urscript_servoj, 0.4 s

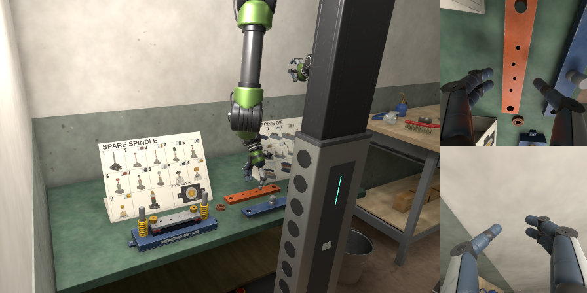R joints 17 -20 139 0 -66 0, 512 -355 1281, 96 -29 5, -4 1 100, 40, tips 0 -29 145, 12 28 146, -12 28 146. L joints -38 -21 93 24 -104 37, 179 90 847, 0 0 -100, -100 0 0, 67, tips 0 43 146, 12 -41 147, -12 -41 147. Torso joints 836. Base. Camera -798 836 1489, 81 -46 -37, -48 -87 4
servoj([0.3054, -0.3545, 2.4182, 0.0083, -1.1450, -0.0074]) # right
rq_move(174) # right
set_thumb([0.000, -0.029, 0.145]) # right
set_index([0.012, 0.028, 0.146]) # right
set_middle([-0.012, 0.028, 0.146]) # right
servoj([-0.6569, -0.3702, 1.6191, 0.4178, -1.8072, 0.6398]) # left
rq_move(119) # left
set_thumb([0.000, 0.043, 0.146]) # left
set_index([0.012, -0.041, 0.147]) # left
set_middle([-0.012, -0.041, 0.147]) # left
set_torso([0.836])
set_base([0.000, 0.000, 0.0000])

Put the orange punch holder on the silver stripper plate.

set_thumb([0.000, -0.030, 0.145]) # right
set_index([0.012, 0.029, 0.146]) # right
servoj([-0.6493, -0.3254, 1.4810, 0.4067, -1.7331, 0.5990]) # left
rq_move(118) # left
set_index([0.012, -0.042, 0.147]) # left
set_middle([-0.012, -0.042, 0.147]) # left
set_base([0.000, 0.000, 0.0001])
